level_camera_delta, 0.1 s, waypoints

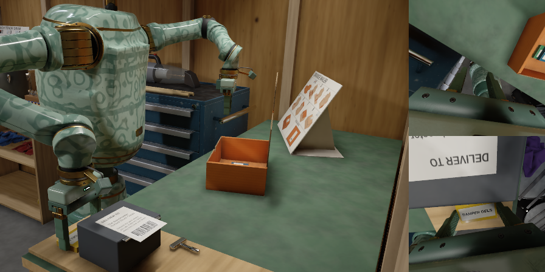R -246 425 671, 0 100 0, -40 0 -91, 83. L 96 303 1329, 0 100 0, -18 0 -98, 44. Base. Camera 450, 1 29 96, 100 -3 0

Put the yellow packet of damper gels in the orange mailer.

R500466500500502499490 L500500499500500499500 B500500500
